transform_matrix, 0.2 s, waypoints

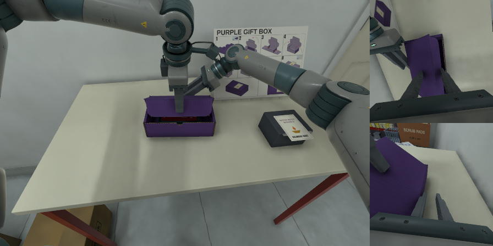R 719 123 53, -14 75 -64, 98 19 0, 29. L 571 107 135, 23 4 -97, -95 -18 -23, 56. Base. Head 10 45. Camera 136 14 475, 70 12 -71, 17 -99 0
right matrix: -0.120 0.982 -0.143 0.719 0.633 0.187 0.751 0.123 0.765 0.000 -0.644 0.053; gripper: 0.029
left matrix: 0.190 -0.954 0.231 0.571 -0.982 -0.185 0.043 0.107 0.001 -0.235 -0.972 0.135; gripper: 0.056
base: 0.000 0.000 0.000
head: 0.171 0.779

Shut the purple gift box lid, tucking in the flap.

right matrix: -0.118 0.983 -0.142 0.718 0.634 0.185 0.751 0.124 0.765 -0.001 -0.644 0.052; gripper: 0.030
left matrix: 0.190 -0.944 0.271 0.566 -0.982 -0.183 0.050 0.107 0.002 -0.276 -0.961 0.119; gripper: 0.054
head: 0.173 0.780
